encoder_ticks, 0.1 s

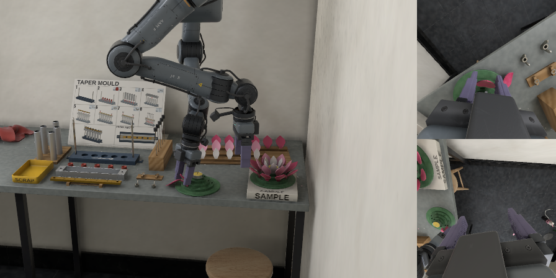R joints -52 -2 2 130 -1 -78 -1, 139 -249 242, 0 0 -100, 0 -100 0, 94. L joints -3 17 -87 79 -19 -60 -43, -27 7 56, -19 -2 -98, -55 83 9, 41. Torso joints 746. Base. Camera -158 -1797 898, 11 93 -36, 99 -12 1
1458,2031,2065,3528,2033,1159,2039,94,2017,2238,1063,2944,1834,1367,1561,41,746,0,0,2048

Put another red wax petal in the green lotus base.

1458,2030,2066,3528,2032,1158,2038,94,2049,2239,959,2945,1954,1373,1555,37,746,0,0,2048
